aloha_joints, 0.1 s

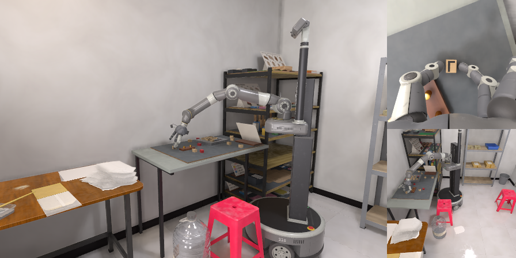R joints -19 69 -14 55 20 41 40, 867 215 42, 37 19 -91, 56 -83 5, 34, tips 0 -30 176, 30 124 157, 0 28 178, -30 124 158. Torso joints 743. Base. Camera 27 1887 491, 37 -91 -17, -93 -37 -1
[-0.340, 1.199, -0.244, 0.967, 0.347, 0.719, 0.695, 0.23, 0.000, -0.030, 0.176, 0.030, 0.124, 0.157, 0.000, 0.028, 0.178, -0.030, 0.124, 0.158, 0.743, 0.000, 0.000, 0.000]

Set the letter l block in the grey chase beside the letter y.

[-0.340, 1.198, -0.243, 0.969, 0.348, 0.717, 0.695, 0.21, 0.000, -0.028, 0.176, 0.030, 0.124, 0.157, 0.000, 0.025, 0.178, -0.030, 0.126, 0.156, 0.743, 0.000, 0.000, 0.000]
